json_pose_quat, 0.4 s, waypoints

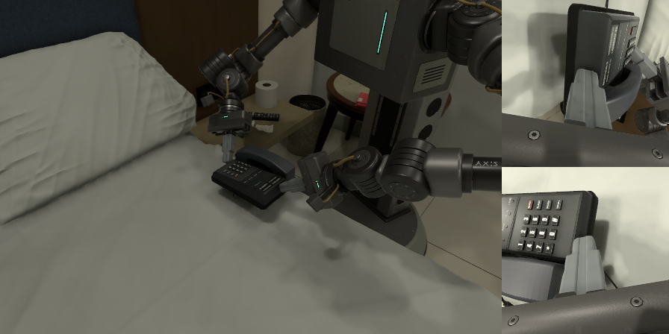R 518 1 270, 41 65 -64, 61 -71 -34, 0. L 456 185 286, 36 -74 -57, 8 -59 81, 0. Camera 807 685 797, -37 -71 -60, -88 47 -1
{"right": {"position": [0.518, 0.001, 0.270], "rotation": [0.284, -0.869, -0.249, -0.318], "gripper": 0.000}, "left": {"position": [0.456, 0.185, 0.286], "rotation": [0.440, 0.878, 0.119, 0.144], "gripper": 0.000}}

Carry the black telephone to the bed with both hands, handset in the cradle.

{"right": {"position": [0.537, 0.059, 0.255], "rotation": [0.298, -0.867, -0.236, -0.322]}, "left": {"position": [0.482, 0.222, 0.266], "rotation": [0.447, 0.875, 0.117, 0.146]}}
